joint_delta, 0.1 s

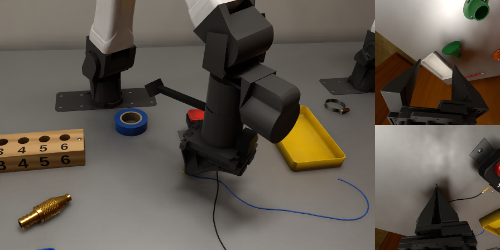R joints 30 13 116 52 90 -17, 296 -180 12, 0 -1 -100, -73 69 -1, 1. L joints -9 -7 110 57 83 24, 348 309 133, 37 -6 -93, -48 84 -24, 75. Camera 739 -317 453, -77 22 -60, 22 97 8

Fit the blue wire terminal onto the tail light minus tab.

R499498501499499502499
